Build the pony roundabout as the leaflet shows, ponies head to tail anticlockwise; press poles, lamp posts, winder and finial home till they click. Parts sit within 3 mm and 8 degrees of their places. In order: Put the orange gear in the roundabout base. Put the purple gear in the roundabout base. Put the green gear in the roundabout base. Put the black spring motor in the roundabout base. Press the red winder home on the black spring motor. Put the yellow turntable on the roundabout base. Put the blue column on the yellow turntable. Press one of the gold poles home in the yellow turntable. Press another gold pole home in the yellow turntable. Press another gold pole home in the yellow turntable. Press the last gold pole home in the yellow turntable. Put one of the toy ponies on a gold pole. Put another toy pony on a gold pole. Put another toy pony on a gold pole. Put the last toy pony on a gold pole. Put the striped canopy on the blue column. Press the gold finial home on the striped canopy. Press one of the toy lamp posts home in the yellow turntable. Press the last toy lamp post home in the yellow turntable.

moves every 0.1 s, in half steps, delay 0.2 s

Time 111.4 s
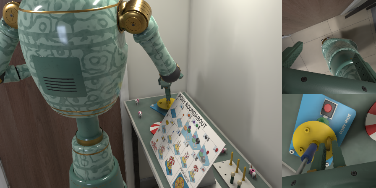C528 R525696606510599498474500403014e521627536 L391677589507598521595500468110e325625540

R506434484502504504500
R519430468502510510500
R534434446505516517500
R546440430507520521500e545488422
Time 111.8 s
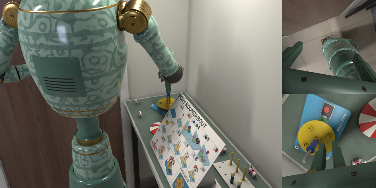C528 R526684604508600499472501404014e524627533 L391677589507598521595500468110e325625540

R553442421506524519500e547480412
R554444418505526517500e548470410
R552444414504526515500e545464407
R552444412504526509503e538458405
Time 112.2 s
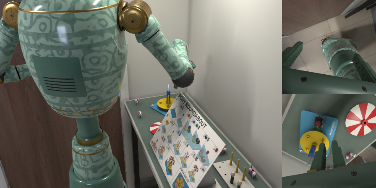C528 R536670588495600504457501410014e533624517 L391677589507598521595500468110e325625540

R550448409501528502500e529454407
R550454404497528497500e521452413
R547464401490530491500e513454418
R544474400486532488500e503458427
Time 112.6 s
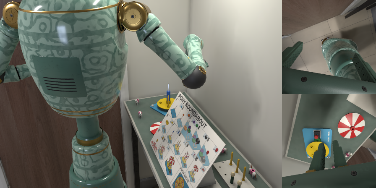C528 R547659569491599508439501421017e541615496 L391677589507598521595500468110e325625540

R544490400484534487500e490470432
R543506399484534487503e476482439
R543524399484534489500e460496443
R544538400489534494500e448510450
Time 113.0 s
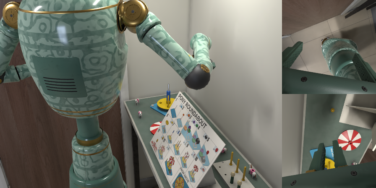C528 R556655547500600500422500438017e540607479 L391677589507598521595500468110e325625540

R543546403494534496500e441520458
R544552405497534497500e440522467
R544556405497534499500e444520476
R544556405500534500503e452518484
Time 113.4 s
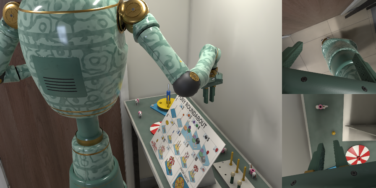C528 R566663526503600493409500459020e529609468 L391677589507598521595500468110e325625540

R541556404502532499500
R541554404500532500500
R542548401499532498500
R541546398499532498500
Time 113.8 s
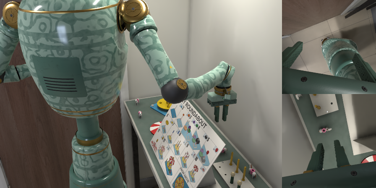C528 R575675505501600493401500483023e519613464 L391677589507598521595500468110e325625540

R540544396497532499500
R538540396496530500500e508502508
R536536397495530498500
R535532404497528497500
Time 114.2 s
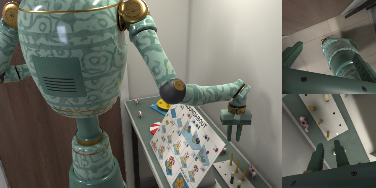C528 R583685483499600492400499507023e518613464 L391677589507598521595500468110e325625540

R526524428497522499500
R516514456497514499500
R507506480
hold
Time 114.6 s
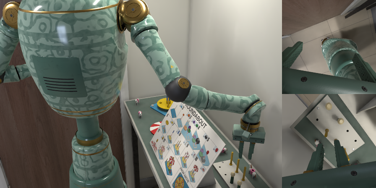C528 R590691466497600491403500525023e523612466 L391677589507598521595500468110e325625540

R499500498
hold
R499502498
R499508498
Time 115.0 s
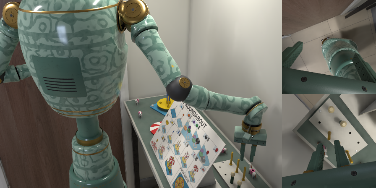C528 R590692464498599490403500526023e524612466 L391677589507598521595500468110e325625540

R499518498500500500497
R501532497498500501500
R499542494498500501496
R498542496
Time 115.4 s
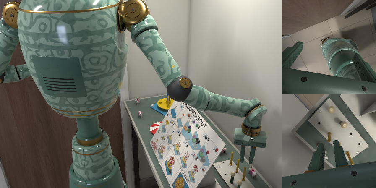C528 R590695464497599490403500526020e524612467 L391677589507598521595500468110e325625540

R498536496
R498522496
R499510498
hold
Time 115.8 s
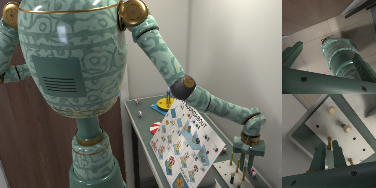C528 R590704463497599489403500526016e528614473 L391677589507598521595500468110e325625540

hold
R500500500500500500484
R500500500
hold
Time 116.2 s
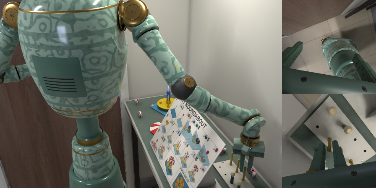C528 R590704463497599489403500526016e528614473 L391677589507598521595500468110e325625540

hold
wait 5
R499500503
hold
hold
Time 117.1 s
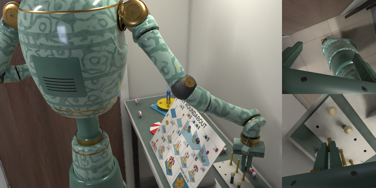C528 R590704463497599489403500526006e528614474 L391677589507598521595500468110e325625540

hold
R500494500
R500488500
R498470501
R496448502500502500500
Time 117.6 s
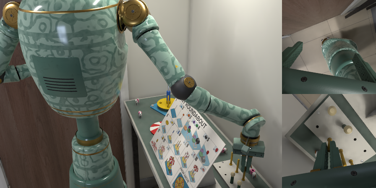C528 R590704463497599489403500526006e528614473 L391677589507598521595500468110e325625540

R486428508500506500500
R478412520502508499500
R471408539503510501500e461488460
R468414557503512501500
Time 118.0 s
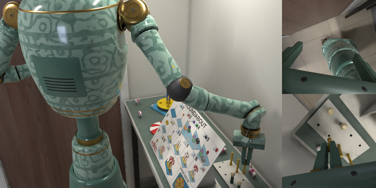C528 R589693464498599489404501528006e523612466 L391677589507598521595500468110e325625540

R468430577501514502500
R469446594501514502500
R471462604499514503500
R471474610499512503500e528502519
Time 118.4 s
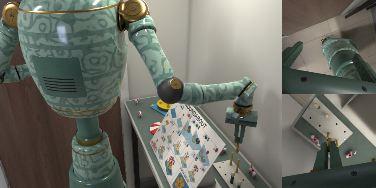C528 R582675476498600490407501536006e516610459 L391677589507598521595500468110e325625540

R473480614499512503500e535504526
R471484615499512503500e544502531
R469490616499512503500e549500538
R469492616499510503500e552500545
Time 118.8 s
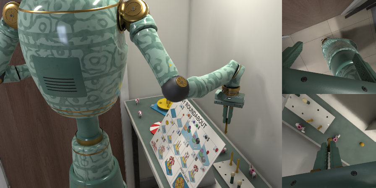C528 R576668499496599489411501545006e521610462 L391677589507598521595500468110e325625540

R467492616501510502500e555498552
R465494615501510502500e556498559
R464494614499510503500e553498568
R464496614499510503500e548500577
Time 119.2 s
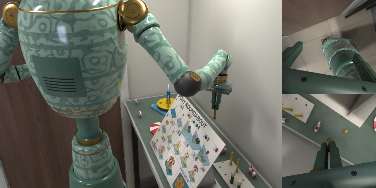C528 R569666525494599489415501552006e532609471 L391677589507598521595500468110e325625540

R462500614501510502500e541504585
R461504612500512500500e530510589
R461506612500510500500e518518597
R461510612501510502500e502524601
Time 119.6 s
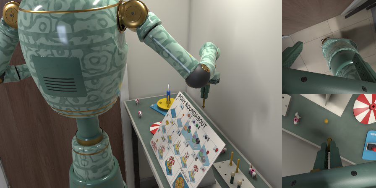C528 R561666549492599488419500558006e543609488 L391677589507598521595501468110e325625540

R460516613503510501500e485530602
R461522611502508499500e471532604
R460528609502508499500e460530604
R460534609504508498500e453526603
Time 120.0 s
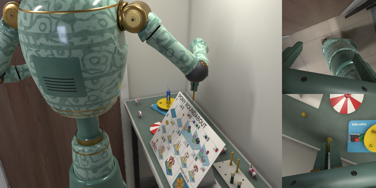C528 R553669574490599488423500564006e544614509 L391677589507598521595500468110e325625540

R461542606503508497500
R461548602505506496500
R465554596505504496500
R469558585505504496500
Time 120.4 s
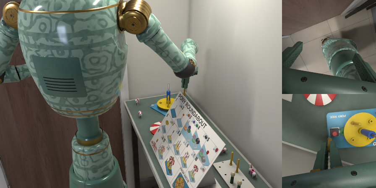C528 R544676597490599488427501568006e534620533 L391677589507598521595500468110e325625540

R478556560
R488550533504502498500
R497534514
R500518504
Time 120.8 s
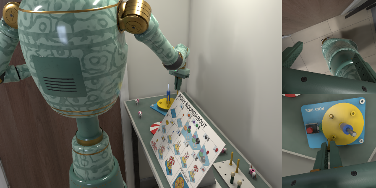C528 R538689615491599490429501570006e525617552 L391677589507598521595500468110e325625540

R500508500501500497500
hold
hold
hold
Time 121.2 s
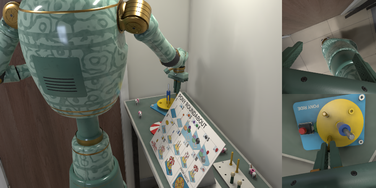C528 R537694617492599492429500571006e522616555 L391677589507598521595500468110e325625540

hold
hold
R501498497
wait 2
R500500500
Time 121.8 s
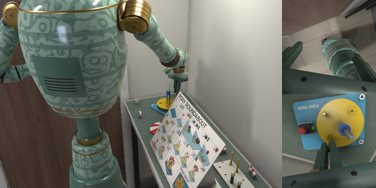C528 R537694616493599492429501571006e523616555 L391677589507598521595500468110e325625540

hold
R500500500
R500502500
R498506501
R498508501
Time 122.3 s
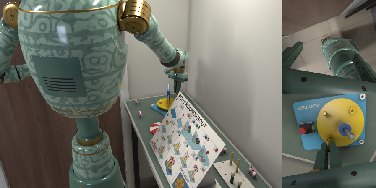C528 R538694616493599492429501571006e523616555 L391677589507598521595500468110e325625540

R500510500
R500510500501500502500
R500510500
R502510499501500502500
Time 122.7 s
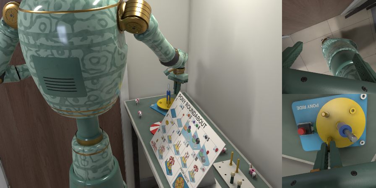C528 R537696616492599492429500571006e522616556 L391677589507598521595500468110e325625540

R502510499
R502512499499500503500
R501516497499500503500
R501520497502500504500
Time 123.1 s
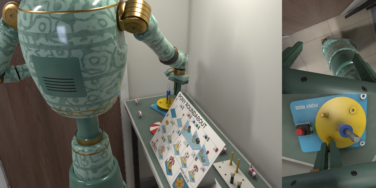C528 R538697617490599492429499571006e521614558 L391677589507598521595500468110e325625540

R503522497
hold
hold
hold
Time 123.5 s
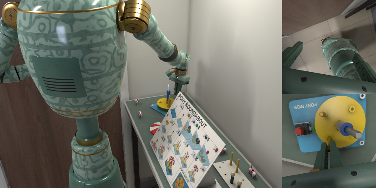C528 R538698617488599493429496571006e521612561 L391677588507598521595500468110e325625540

R497514493497500499500
R497508493498500496500
R495502493498500494500
R496498495498500494510
R496498495498500496509
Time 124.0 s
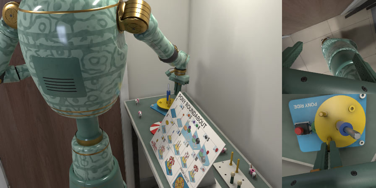C528 R538698617489599493429497570006e521613559 L391677589507598521595500468110e325625540

R498498496
hold
hold
hold
